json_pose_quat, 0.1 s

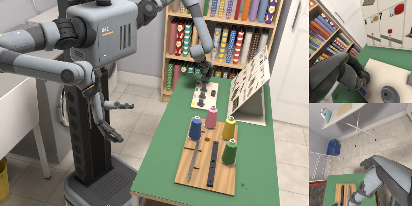R 456 -288 292, 63 63 -45, 26 -72 -64, 96, tips 17 -13 122, 29 106 123, 6 107 125, -18 107 121. L 261 584 53, -1 1 -100, -5 -100 -1, 15, tips 16 -31 123, 25 -64 125, 6 -62 124, -14 -43 57. Base. Camera 1055 -881 916, -53 66 -54, 76 65 4
{"right": {"position": [0.456, -0.288, 0.292], "rotation": [0.371, -0.853, 0.010, -0.368], "gripper": 0.096, "thumb": [0.017, -0.013, 0.122], "index": [0.029, 0.106, 0.123], "middle": [0.006, 0.107, 0.125], "ring": [-0.018, 0.107, 0.121]}, "left": {"position": [0.261, 0.584, 0.053], "rotation": [0.004, -1.000, 0.024, 0.006], "gripper": 0.015, "thumb": [0.016, -0.031, 0.123], "index": [0.025, -0.064, 0.125], "middle": [0.006, -0.062, 0.124], "ring": [-0.014, -0.043, 0.057]}, "base": [0.000, 0.000, 0.000]}

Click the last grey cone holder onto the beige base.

{"right": {"position": [0.457, -0.287, 0.292], "index": [0.029, 0.106, 0.124]}, "left": {"position": [0.261, 0.583, 0.036], "rotation": [0.003, -1.000, 0.024, 0.006], "gripper": 0.000, "thumb": [0.019, -0.054, 0.115], "index": [0.024, -0.049, 0.121], "middle": [0.006, -0.052, 0.120], "ring": [-0.013, -0.043, 0.057]}}
